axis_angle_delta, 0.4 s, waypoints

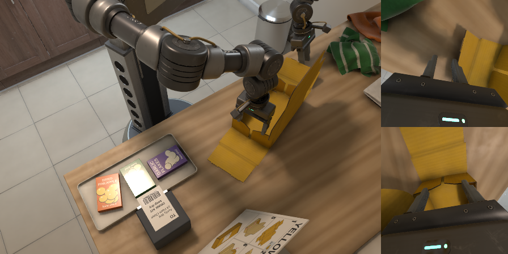R 557 -116 944, 0 0 -100, -100 -1 0, 80. L 551 293 896, 36 -7 -93, 1 -100 8, 35. Base. Camera 789 -678 1825, -37 41 -83, 79 61 -5

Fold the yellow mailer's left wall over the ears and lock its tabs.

right position: -0.1 0.0 -1.1; rotation: 0.90 0.43 0.01 0.2; gripper: 8.1
left position: 0.2 -4.9 2.1; rotation: -1.00 -0.01 0.00 12.8; gripper: 3.6
